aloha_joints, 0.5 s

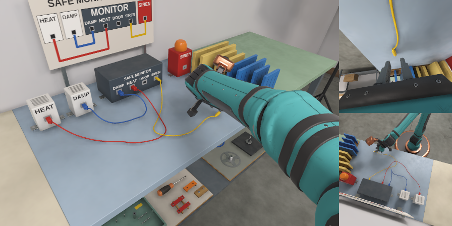R joints 44 -8 119 -41 48 72, 405 -485 56, -4 -64 -77, 100 -7 0, 27. Camera 166 212 579, 43 -66 -62, -82 -57 4
[0.770, -0.138, 2.078, -0.708, 0.846, 1.257, 0.24]

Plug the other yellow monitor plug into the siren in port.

[0.791, -0.102, 2.124, -0.788, 0.761, 1.326, 0.24]
